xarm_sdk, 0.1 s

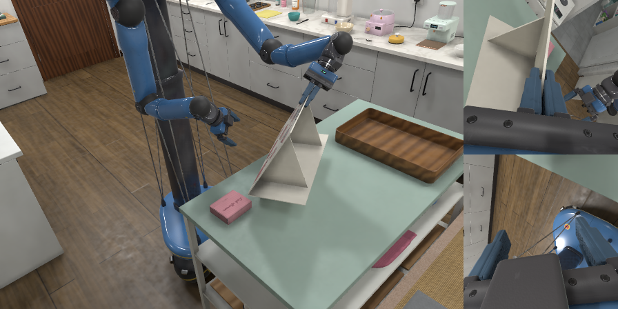R 379 -53 137, 2 64 -76, 43 -70 -58, 94. L 657 10 326, -7 -75 -65, -81 -34 48, 7. Base. Camera 1272 -888 897, -60 55 -58, 71 70 -8
right.set_servo_cartesian([379.3, -53.0, 137.1, -143.0, -16.9, 19.3])
right.set_gripper_position(850)
left.set_servo_cartesian([657.4, 9.7, 325.6, 143.7, -35.9, -44.0])
left.set_gripper_position(66)
base.move(0.0, 0.0, 0.0)

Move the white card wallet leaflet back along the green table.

right.set_servo_cartesian([379.7, -52.1, 137.1, -143.1, -16.8, 19.3])
left.set_servo_cartesian([658.0, 11.1, 325.9, 143.3, -35.9, -43.8])
left.set_gripper_position(4)
base.move(4.7, 53.3, -4.2)
